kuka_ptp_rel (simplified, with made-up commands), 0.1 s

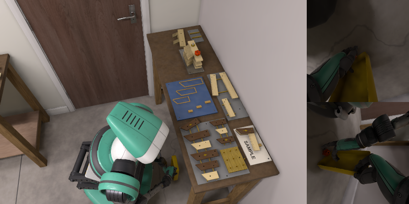R joints 39 -1 -64 44 -54 13 -1, 404 151 202, 62 30 -72, -40 92 3, 0, tips 15 40 124, 23 52 124, 6 51 124, -10 43 56, -22 42 51. L joints 31 16 -59 39 -42 -20 -59, 381 236 92, 84 23 -49, 43 25 86, 30, tips 55 -104 74, 26 -144 97, 5 -154 102, -13 -62 122, -35 -60 107. Torso joints 7. Base. Camera 422 -499 2033, -14 57 -81, 98 17 -4

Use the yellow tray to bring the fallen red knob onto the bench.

L: GRIP(30.0)
L: SET_ring({ring_x 0.1, ring_y 3.4, ring_z -1.6})
L: SET_little({little_x 1.0, little_y 2.8, little_z -1.2})
